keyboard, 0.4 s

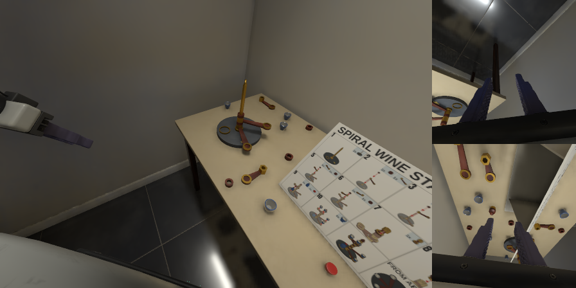R 536 278 204, -23 86 45, -89 -1 -45, 43. L -386 303 305, 11 90 42, -97 0 24, 47. Base. Head 14 46. Camera 561, 0 72 70, 100 0 0

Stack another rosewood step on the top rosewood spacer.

R> d69 f69 w8 i1 e10
